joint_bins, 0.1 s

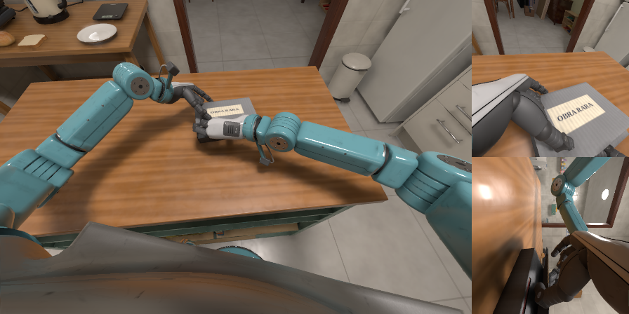R joints 69 17 -86 96 62 -12 -50, 476 157 61, 58 56 -59, -44 83 35, 41, tips 16 9 117, 15 85 118, 6 43 74. L joints 38 43 -28 103 60 -63 66, 553 185 51, -3 -75 -66, -93 -23 30, 67, tips 16 7 123, 15 -107 123, 6 -44 75. Torso joints 265. Base. Camera 151 14 463, 50 11 -86, 20 -98 0

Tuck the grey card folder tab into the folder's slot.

128 128 128 128 128 128 128 111 128 128 128 128 128 128 128 128 128 128 128 128 128 128 128 128 178 128 128 128 128 128 128 128 128 128 128 128 128 128
